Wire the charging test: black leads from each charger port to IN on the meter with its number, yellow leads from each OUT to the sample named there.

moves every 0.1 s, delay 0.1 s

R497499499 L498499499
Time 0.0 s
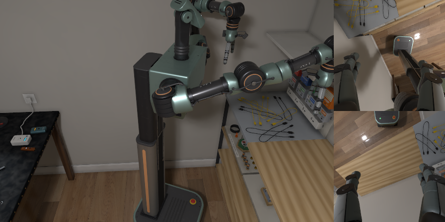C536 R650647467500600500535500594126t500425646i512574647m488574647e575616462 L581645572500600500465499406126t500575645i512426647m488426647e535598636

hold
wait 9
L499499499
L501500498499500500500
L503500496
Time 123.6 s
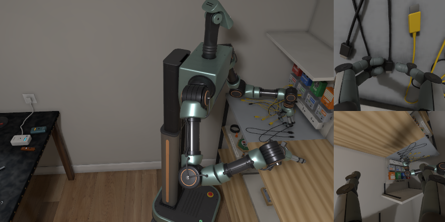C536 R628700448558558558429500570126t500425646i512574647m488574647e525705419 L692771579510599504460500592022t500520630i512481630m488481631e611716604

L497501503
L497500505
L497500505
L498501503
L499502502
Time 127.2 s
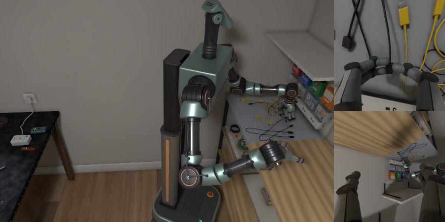C536 R627700448558558558429500570126t500425646i512574647m488574647e525705419 L695760584510599503466500594007t500514629i512493630m488487630e616711610

L541488530500518499500t500480486i500517489m500518490
L542495528500517498500
L538502520500513498500
L533508512501508499500
L523510505
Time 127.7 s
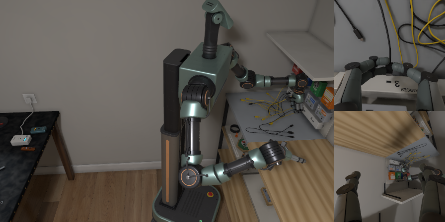C536 R628700448558558558429500570126t500425646i512574647m488574647e524705419 L715757597512599500492501600007t500514630i512493631m488487631e631701607

L515509501
L506505500500500499500
hold
hold
hold
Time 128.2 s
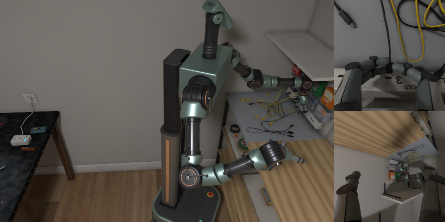C536 R628700448558558558429500570126t500425646i512574647m488574647e524705419 L721760598513599500494500600007t500514630i512493631m488487631e634699603

hold
hold
hold
hold
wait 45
L501498500
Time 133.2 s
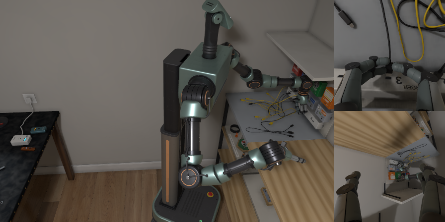C536 R628700448558558558429500570126t500425646i512574647m488574647e524705419 L721760598513599501494500600007t500514630i512493631m488487631e634699603

L503498500
L504498500
L504498500
L504499500
L505499500
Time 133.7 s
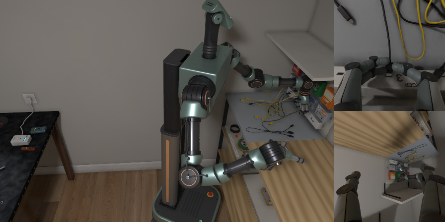C536 R628700448558558558429500570126t500425646i512574647m488574647e524705419 L724760598513599500494500600007t500514630i512493631m488487631e637697601

L505499500
L506498501
L506498501
hold
hold
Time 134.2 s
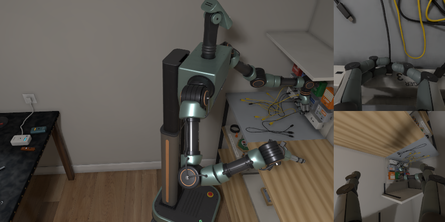C536 R627700448558558558429500570126t500425646i512574647m488574647e525705419 L724760598512599501494500600007t500514630i512493631m488487631e638695600

L505498501
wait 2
L506497501
L507497501
L508496501
L508496501
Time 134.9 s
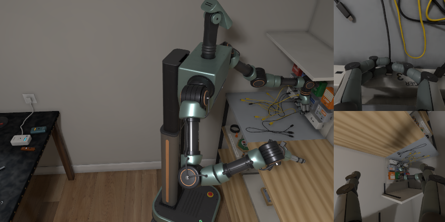C536 R627700447558558558429500570126t500425646i512574647m488574647e525705419 L725760598512599501494500600007t500514630i512493631m488487631e639694599

L508496501
hold
hold
L509496501
L510495501
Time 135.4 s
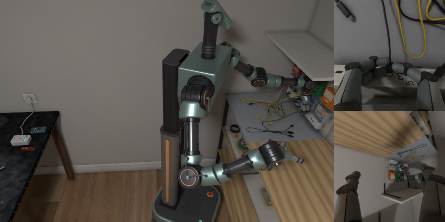C536 R627700447558557558429500570126t500425646i512574647m488574647e525705420 L725760598512599501494500600007t500514630i512493631m488487631e640694599

hold
L508496501
hold
hold
hold
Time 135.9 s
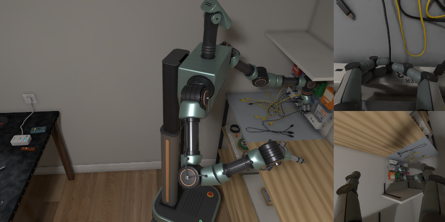C536 R627700447558557558429500570126t500425646i512574647m488574647e525705420 L726760598512599501494500600007t500514630i512493631m488487631e641692598

L505497501
L503497501i500517489m500518489
L502497501t500485489i500511492m500513492
Lt500497497i500498498m500502497
Lt500506500i500489499m500495499
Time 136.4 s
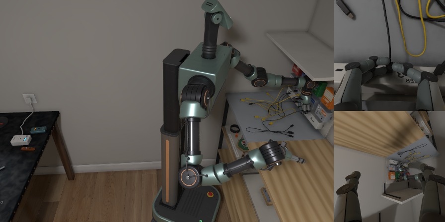C536 R627700448558558558429500570126t500425646i512574647m488574647e525705419 L726760598512599501494500600007t500514630i512492630m488487631e639694599

Lt500507501i500488501m500494500
Lt500507501i500487502m500494500
L501498500t500503500i500490502m500497500
Lt500500499i500497500
L498497500i500501500
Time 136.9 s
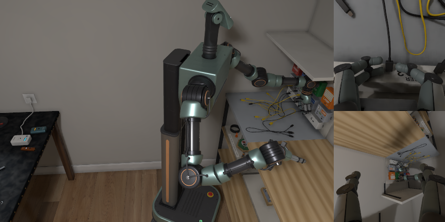C536 R628700448558558558429500570126t500425646i512574647m488574647e525705419 L727759598513599501494500600023t500521630i512478631m488482630e640694599

L490492500i500503500m500498501
L480488499m500498501
L468486496500497500500
L458485493500493501500m500501500
L449491488499488502500m500501500
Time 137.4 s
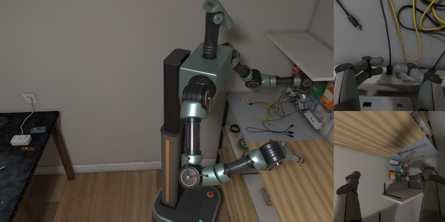C536 R628700448558558558429500570126t500425646i512574647m488574647e524705419 L715754596513599502489500599022t500520629i512481631m488480631e629702608

L445499483499482503500
L444506480499478504500
L444508478498476504500
L445510478498476504500
L447510480498477504500
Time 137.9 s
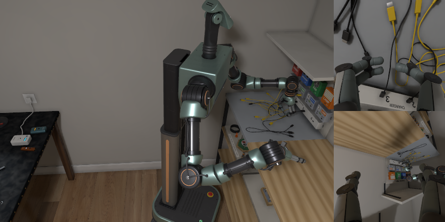C536 R628700448558558558429500570126t500425646i512574647m488574647e525705419 L688756586507600503455500589022t500520629i512481631m488481631e611711616

L452512482498481503500
L462513486498487502500
L477515491499493501500
L489515496499497501500
L496511499
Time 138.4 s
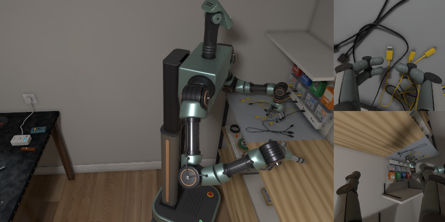C536 R627700448558558558429500570126t500425646i512574647m488574647e525705419 L671764580504600502437500578022t500520629i512481631m488481631e600717616

hold
hold
hold
hold
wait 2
L500505501
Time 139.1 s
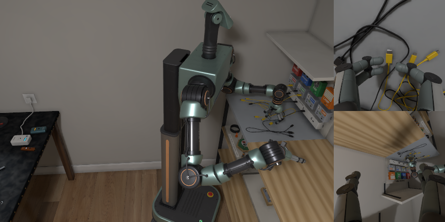C536 R627700448558558558429500570126t500425646i512574647m488574647e525705419 L671765580503600502437500578022t500520629i512481631m488481631e599717615

L500511501500500501500
L499514501
L499513501
L499510501
L499507500
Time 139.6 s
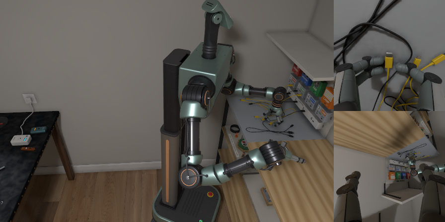C536 R627700448558558558429500570126t500425646i512574647m488574647e525705419 L671771580502600502437500578022t500520629i512481631m488481631e598718613

hold
L499501500
Lt500496501i500503501m500504500
Li500504501m500505500
Lt500496500i500504501m500505500
Lt500497500i500504500m500504500
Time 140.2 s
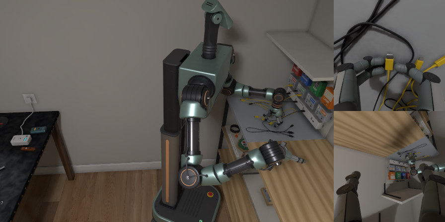C536 R627700448558558558429500570126t500425646i512574647m488574647e525705419 L671772580502600502437500578015t500517629i512484630m488485631e598718613

Lt500498499m500503499
Lt500490494i500508496m500509495
Lt500484489i500514492m500514491
Lt500482488i500515492m500516491
Lt500484490i500514493m500514492
Li500513494m500514493
Lt500486491i500512494m500513493
Lt500487492i500511495m500512494
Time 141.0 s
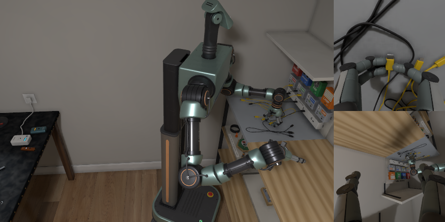C536 R627700448558558558429500570126t500425646i512574647m488574647e525705419 L671772580502600502437500578010t500515629i512487630m488487630e598718613

Lt500488493m500511494
Li500510496m500511495
Lt500489494i500509496m500510495
Lt500490494
L500498500500496500500
L502496499500491500500t500490495m500509496
L507495498500483500500i500508497
L511495496500475500500t500491495
L514496495500467500500
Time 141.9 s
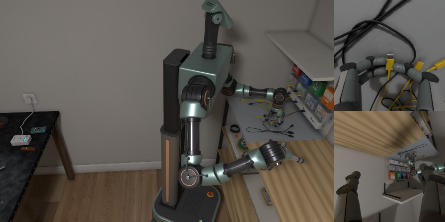C536 R627700448558558558429500570126t500425646i512574647m488574647e525705419 L673771579502600502424500565010t500515629i512487630m488487631e601718610

L515498496500463499500i500507496m500508496
L516499497499460499500t500492495
L516500499499461500500t500492496
L515501501500465500500i500506497
L514502502500469500500m500507497
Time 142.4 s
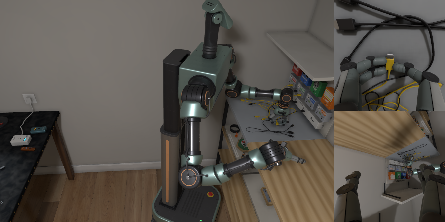C536 R627700448558558558429500570126t500425646i512574647m488574647e525705419 L681770577500600502400500505010t500515629i512487630m488487631e608717604

L510502501500478499500
L506502501500486499500
hold
L500500501500498500500t500494497i500505498m500505497
Lt500498499i500502499m500502499
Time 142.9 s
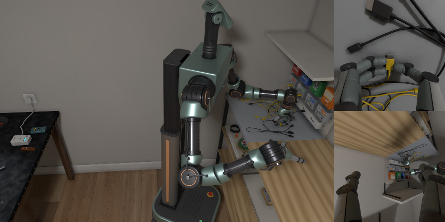C536 R627700448558558558429500570126t500425646i512574647m488574647e524705419 L685772578500600503403500476011t500515629i512487630m488487631e611717603

Lt500501500i500499500m500499500
Lt500502500i500498500m500498500
Lt500503500i500497500m500497500
Lt500504500i500496500m500496500
Li500496500m500496500
Lt500503500i500496500m500496500
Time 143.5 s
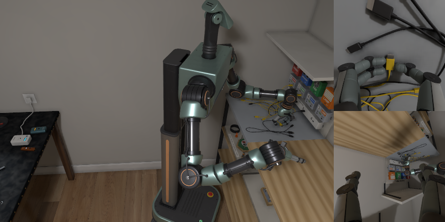C536 R627700448558558558429500570126t500425646i512574647m488574647e525705419 L686772578499600503403500476018t500519629i512484630m488484631e611717603

hold
Lt500502500
hold
Lt500500501i500499501
Lt500499500
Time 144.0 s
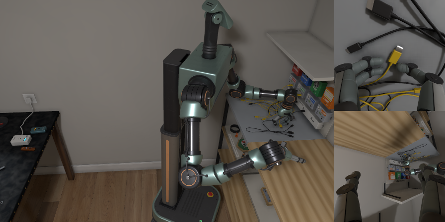C536 R627700448558558558429500570126t500425646i512574647m488574647e525705419 L686772578499600503403500476023t500522629i512481630m488481630e611717603

hold
L499500500t500499500m500501500
hold
hold
L499496501i500500501
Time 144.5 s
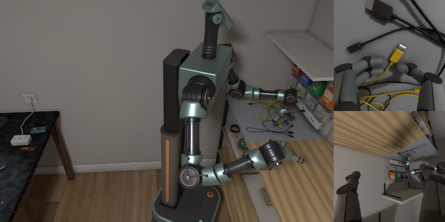C536 R627700448558558558429500570126t500425646i512574647m488574647e525705419 L685772578499600503403500476022t500520629i512481630m488481630e611717603

L499490500
L500481500m500499500
L500476498500502500500
L501477494500513500500
L503481490501526500500
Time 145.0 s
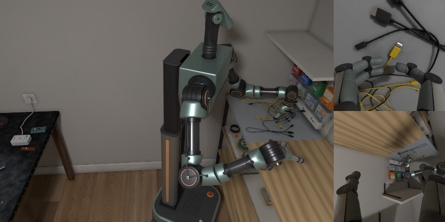C536 R627700448558558558429500570126t500425646i512574647m488574647e525705419 L686763577500600503401500483022t500520629i512481631m488481630e612716604

L504487487502534500500
L503491486502538500500
L503495487502540500500
L503497488501540499500
L503498488501540499500
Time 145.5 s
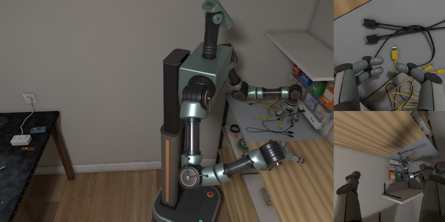C536 R628700447558558558429500570126t500425646i512574647m488574647e525705419 L688759570503600505412500547022t500520629i512481631m488481630e614716596

L503498487501540499500
L503499488502540499500
L503500488501540498500
L503500487501540498500
L503501487501539498500
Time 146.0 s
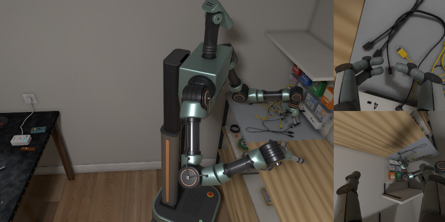C536 R627700448558558558429500570126t500425646i512574647m488574647e524705419 L690759563508600503465500594022t500520629i512481631m488481630e613718591

L503502487500534499500
L503504489500527499500
L502507492500518499500
L501510495500510499500
L500507498500504500500
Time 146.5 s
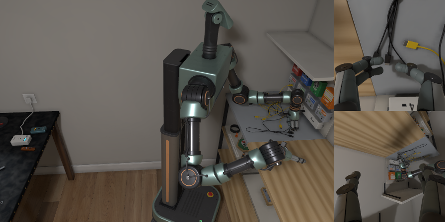C536 R627700448558558558429500570126t500425646i512574647m488574647e524705419 L692763558510599499507500600022t500520629i512481631m488481630e613718588

hold
hold
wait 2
L499500501
hold
hold
